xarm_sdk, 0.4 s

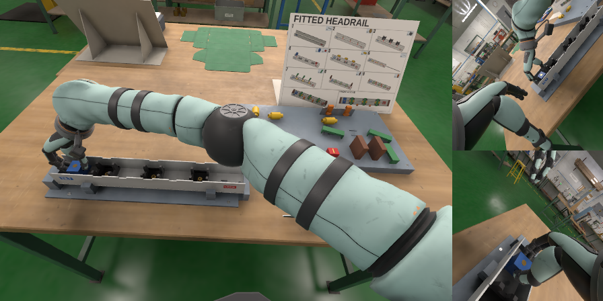R 539 210 38, -4 -1 -100, 31 95 -2, 27, tips 13 17 104, 20 57 106, 6 57 105. L 423 338 132, 0 0 -100, -90 43 0, 81, tips 13 10 103, 18 -89 104, 3 -90 105. Base. Head -18 42. Camera 145 -23 467, 61 -23 -76, -30 -95 5
right.set_servo_cartesian([539.3, 210.4, 38.3, -178.8, -1.8, 161.8])
right.set_gripper_position(289)
right.move_thumb(13.0, 17.2, 104.3)
right.move_index(19.6, 57.1, 105.6)
right.move_middle(5.5, 57.2, 104.6)
left.set_servo_cartesian([423.4, 338.0, 132.4, 180.0, 0.2, -115.2])
left.set_gripper_position(850)
left.move_thumb(12.7, 10.4, 103.3)
left.move_index(17.8, -89.0, 104.3)
left.move_middle(3.5, -89.5, 105.3)
base.move(0.0, 0.0, 0.0)
head.move(-17.9, 41.8)

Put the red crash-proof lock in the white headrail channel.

right.set_servo_cartesian([538.8, 210.4, 75.2, -178.8, -1.8, 161.8])
right.set_gripper_position(395)
right.move_thumb(13.1, 13.9, 104.3)
right.move_index(19.7, 63.7, 105.6)
right.move_middle(5.5, 63.2, 104.6)
left.set_servo_cartesian([423.7, 338.1, 132.1, 180.0, 0.1, -115.2])
